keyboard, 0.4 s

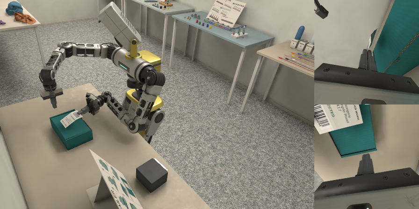R -545 868 1133, 0 100 0, -77 0 -63, 0. L -392 890 1101, -61 7 -79, 4 100 5, 0. Base. Camera 1030, 4 58 81, 100 -7 0

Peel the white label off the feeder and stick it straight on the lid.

L> a21 w21
